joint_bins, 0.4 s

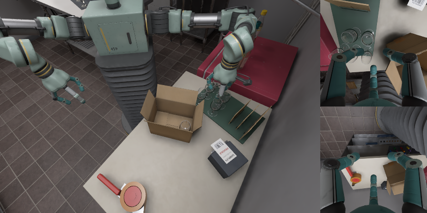R joints 129 50 -117 125 -87 81 113, 390 -184 261, 2 21 -98, -35 92 19, 75, tips 0 -45 146, 40 23 146, -39 23 146. L joints 106 79 -93 111 -127 125 -27, 383 451 222, 0 0 -100, 96 -27 0, 51, tips 0 34 147, 29 -17 147, -29 -17 147. Torso joints 406. Base. Camera 800 198 754, -55 -2 -83, 5 100 -6

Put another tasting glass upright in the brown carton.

128 128 128 128 128 128 128 135 128 128 128 128 128 128 128 128 128 111 161 117 118 131 92 58 92 128 128 128 128 128 128 128 128 128 128 128 128 128
